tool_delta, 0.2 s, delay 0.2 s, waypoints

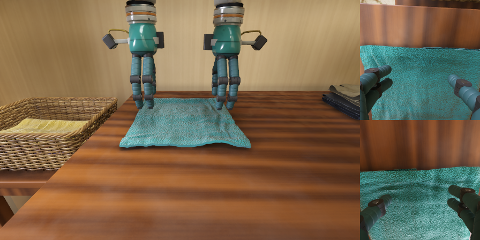R 96 110 391, -1 100 1, 0 1 -100, 88, tips 0 -53 146, 12 52 147, -12 52 147. L -74 107 389, 2 100 1, 1 -1 100, 88, tips 0 53 146, 12 -52 147, -12 -52 147. Base. Head 0 24. Camera 957, 0 41 91, 100 0 0

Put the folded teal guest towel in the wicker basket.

R498493502500501500501t500499500i500500500m500500500 L498508502499500500501t500499500i500500500m500500500 B500500500
